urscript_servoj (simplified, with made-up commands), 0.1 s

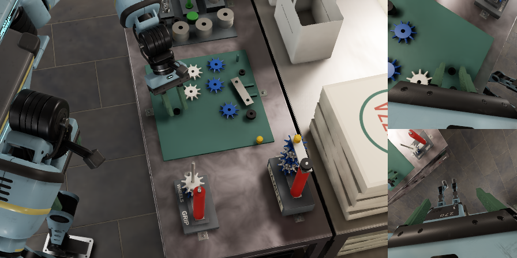R joints 141 33 -71 104 128 -115 84, 336 -145 403, 0 0 -100, 0 -100 0, 110. L joints 121 75 -124 123 -100 38 1, 439 286 22, 35 -40 -84, -75 -66 0, 34. Torso joints 466. Base. Camera 659 -548 1334, -10 51 -86, 98 21 0
right: servoj([2.4559, 0.5823, -1.2368, 1.8149, 2.2418, -2.0109, 1.4733])
right: rq_move(0)
left: servoj([2.1152, 1.3036, -2.1574, 2.1462, -1.7391, 0.6592, 0.0146])
left: rq_move(177)
set_torso([0.466])
set_base([0.000, 0.000, 0.0000])

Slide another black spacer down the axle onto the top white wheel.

left: servoj([2.1020, 1.3017, -2.1601, 2.1450, -1.7557, 0.6478, 0.0224])
left: rq_move(188)
set_base([0.000, 0.000, 0.0001])
